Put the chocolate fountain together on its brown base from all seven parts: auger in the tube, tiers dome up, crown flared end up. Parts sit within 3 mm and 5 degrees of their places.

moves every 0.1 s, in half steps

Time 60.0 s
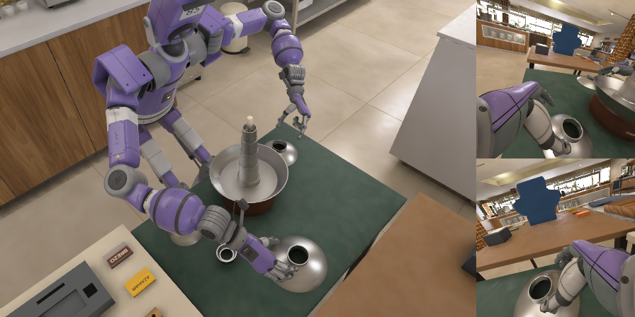C547 R525720365568567530541500409077t515500625i521594625m504589625r487591622e415693408 L541721491452569446425500567053t515500624i515407625m506456574r490460566e529667602

Rt500490499i495510499m502458463r502451469
Rt500491498i496507498m502469455r503459454
Rr502481457
hold
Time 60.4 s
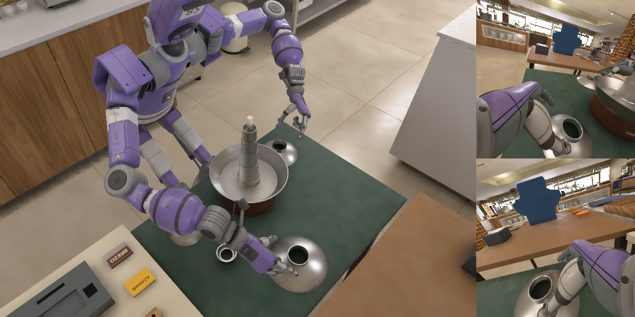C547 R525720365568567530541500409069t515489623i515602625m506544578r490540575e415693408 L541721491452569446425500567053t515500624i515407625m506456574r490460566e529667602

Rt500499500r500500492
Rm500500499r500500498
hold
R502502501t500509501i500497500
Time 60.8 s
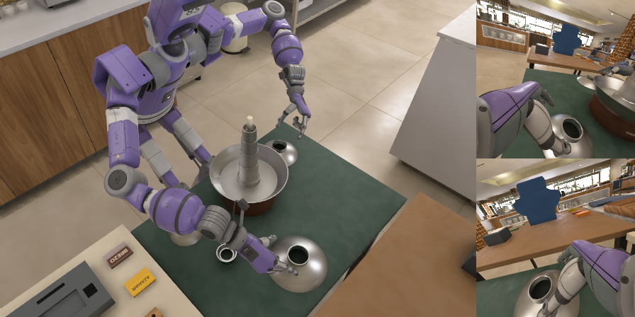C547 R525720365568567530541500409070t515488623i515601625m506543575r490540567e415693408 L541721491452569446425500567053t515500624i515407625m506456574r490460566e529667602

R508506503t500505501i500496500
R515516507t500505501i500498500
R530530513t500503500
R538538519i500504498
